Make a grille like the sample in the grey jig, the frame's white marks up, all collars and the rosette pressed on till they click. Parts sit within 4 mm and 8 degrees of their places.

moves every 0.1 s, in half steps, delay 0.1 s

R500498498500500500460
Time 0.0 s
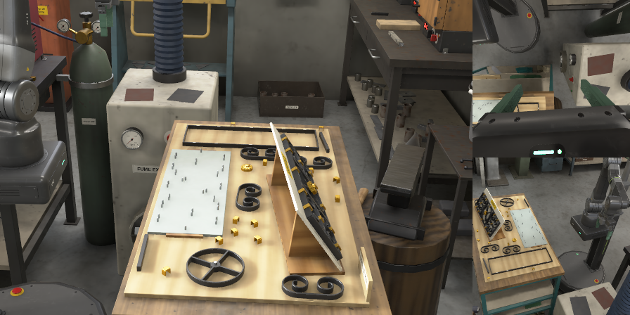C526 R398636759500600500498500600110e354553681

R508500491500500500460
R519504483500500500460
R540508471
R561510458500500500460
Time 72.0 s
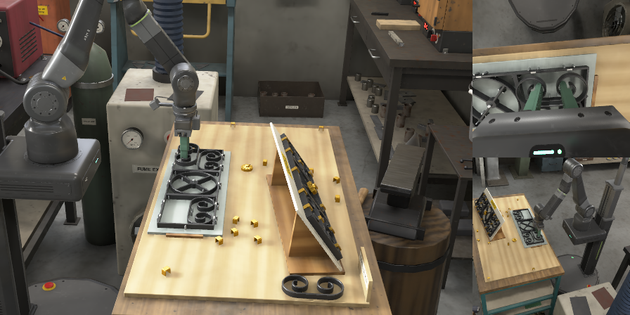C526 R467703666500600500504500600032e422564674

R498498500
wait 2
R498504502
R499508504
R499510504
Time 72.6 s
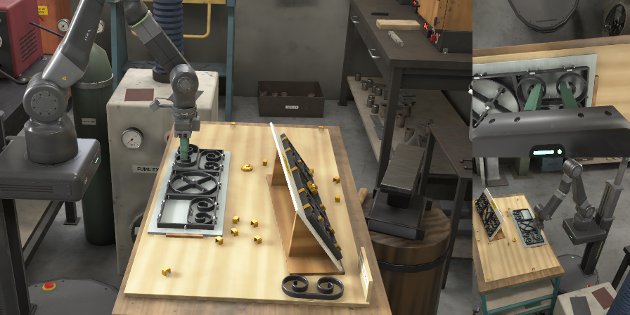C526 R467704666500600500504500600032e423565675

R498512502
R498514500
R498512500
R498508500
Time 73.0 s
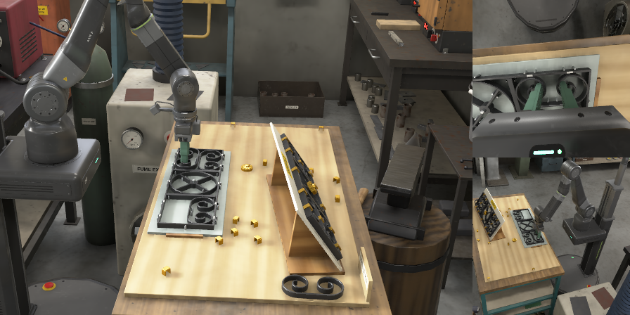C526 R467708666500600500504500600032e426567676

R498506500
hold
hold
R498502500500500500510
R498502500500500500506
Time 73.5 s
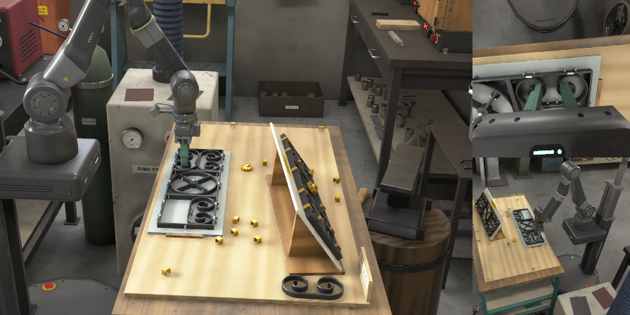C526 R467708666500600500504500600032e427567676

hold
hold
hold
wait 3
R498484500
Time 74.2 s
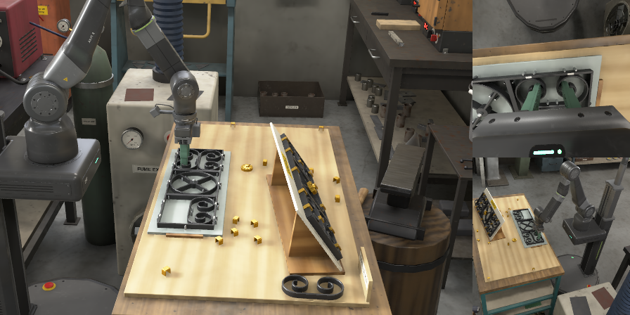C526 R467709666500600500504500600038e427567676

R498466500
R498450500
R498442500
R498450500
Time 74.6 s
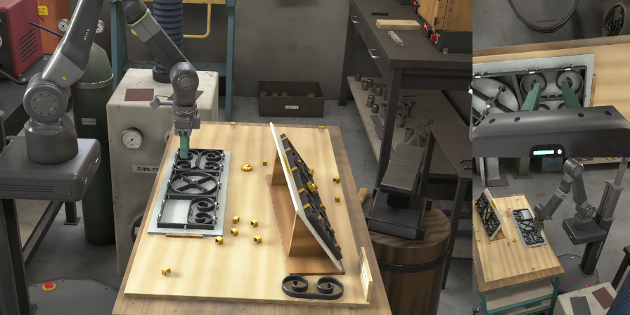C526 R467699666500600500504500600038e418562674

R500468500
R500484500
hold
hold
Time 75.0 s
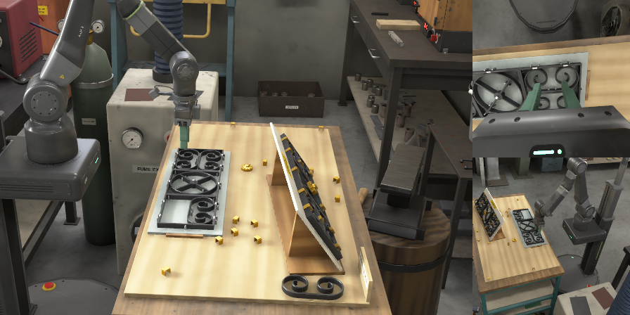C526 R467695666500600500504500600038e414560673

hold
hold
hold
R500500500
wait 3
B500497500
B499487500
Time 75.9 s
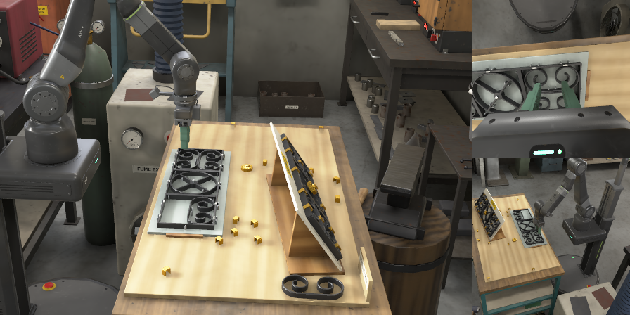C526 R467695666500600500504500600038e415560673

B499474500
B499461500
B498450499
B497443499
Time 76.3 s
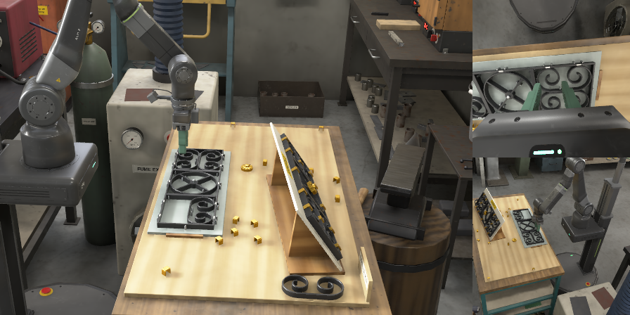C526 R466695650499600500504500600038e413560657

B497440499
B498440500
B498444500
B498450500
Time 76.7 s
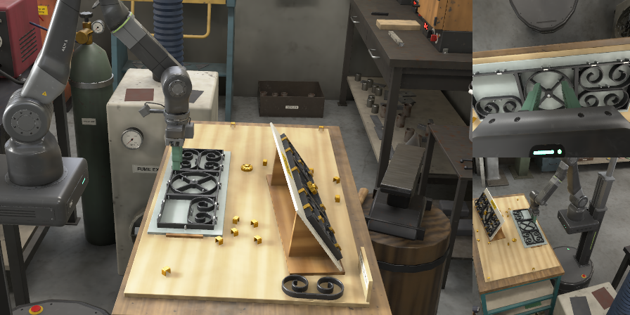C526 R464695627500600500504500600038e411560631

B498459499
B499471499
B500485500
B502493500
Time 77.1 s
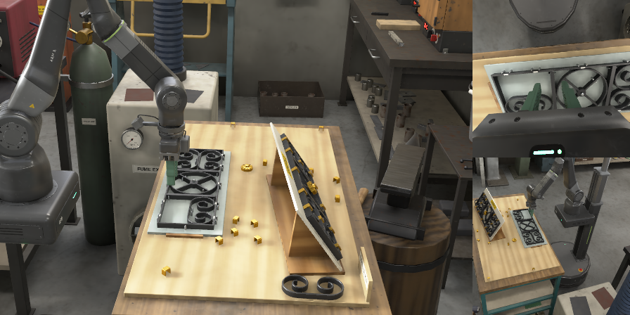C526 R463695610500600500505500600038e410560618

B506488500
B513475500
B520462500
B524454500
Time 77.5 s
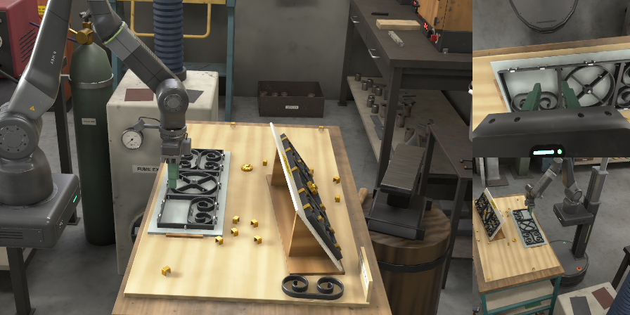C526 R467695600500600500504500600038e415560607

B526450500
B526450499
B524455499
B520463500
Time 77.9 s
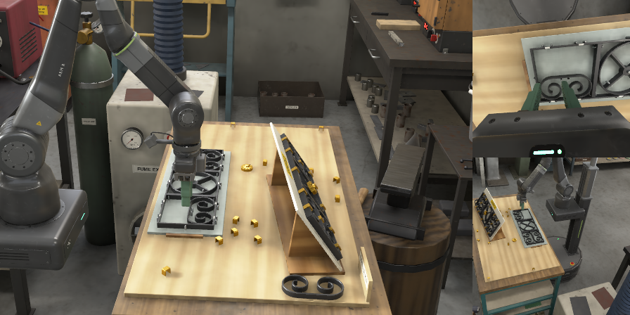C526 R477695580499600500505500600038e425560585

B514474500
B506487500
hold
hold
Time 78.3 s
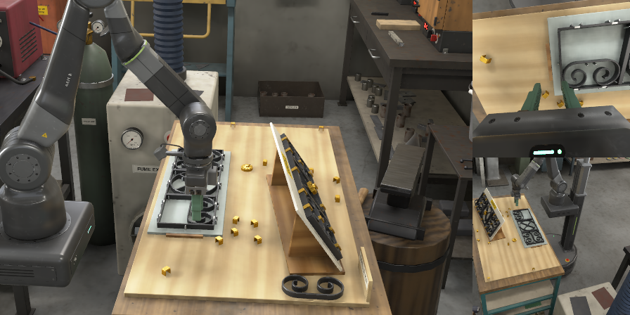C526 R481695570499600500505500600038e428560578

hold
hold
hold
hold
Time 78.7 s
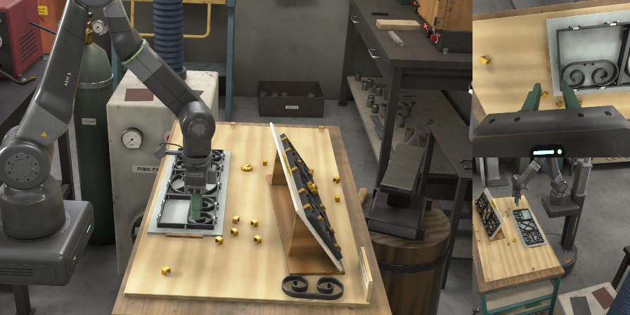C526 R481695571500600500505500600038e428560578

R507500485500492498500
R516500468501482496500
R523500451501474496500
R529500440499468496500
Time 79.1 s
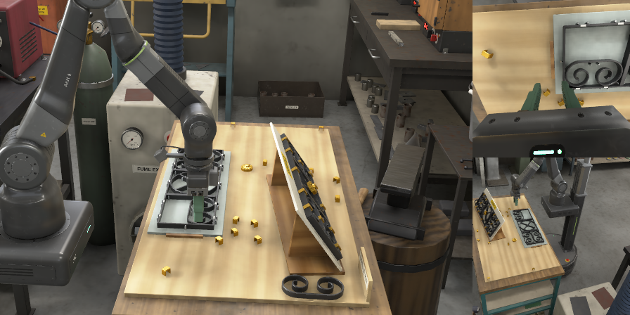C526 R484695564501600500492500600038e430561575

R534500437499464494500
R534500437501464492500
R532500435501464494500
R532500435501464494500
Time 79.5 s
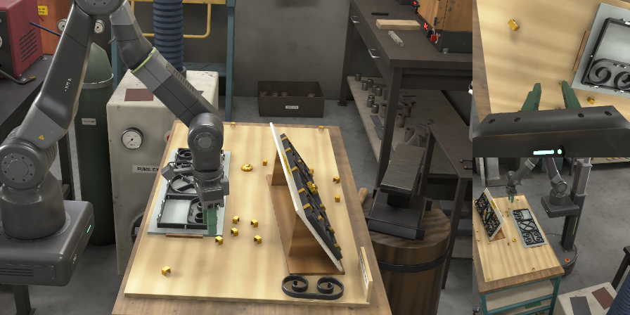C526 R491695552505600502469500595038e435563568

R534500437501464494500
R534500437501464494500
R534500439503464494500
R535500439503464494500
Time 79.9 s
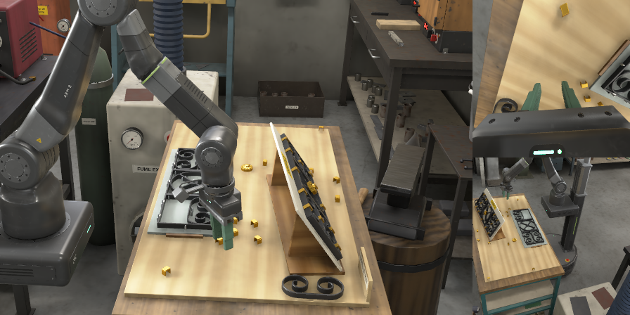C526 R499696538508599506444500583038e440567559

R541500442503464494500
R546500449503464494500
R553502457505464495500
R557502464505464497500
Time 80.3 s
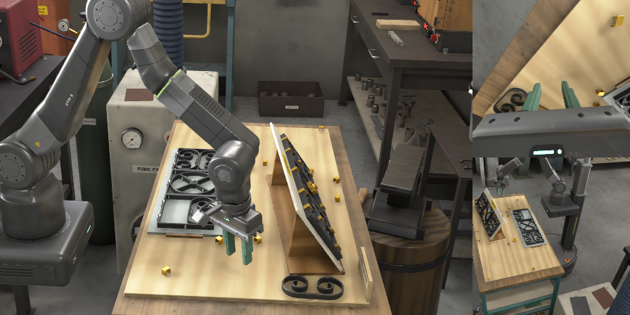C526 R511696524510599513421500561038e447573551

R562502473505464497500
R566502484505464497500
R568502494505464497500
R569504502505464497500
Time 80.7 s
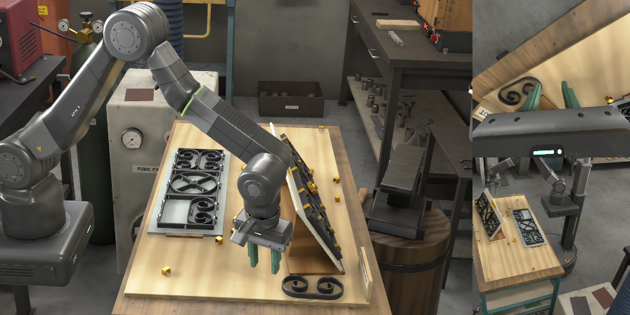C526 R523697520507598518408499540038e457583547

R570506509505464497500
R567510510507466497500
R563518512505472497500
R555526512504480499500
